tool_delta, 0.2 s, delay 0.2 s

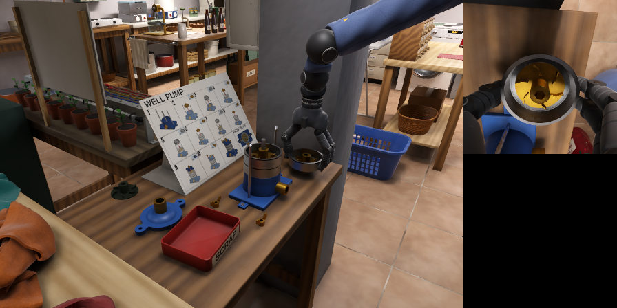R 237 500 937, 0 100 0, 81 0 -58, 98, tips 0 -62 177, 15 59 178, -15 58 178. Base. Camera 554, 0 46 89, 100 1 0

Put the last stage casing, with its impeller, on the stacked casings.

R488497400500500500485t500531497i500474498m500475498 B500500500
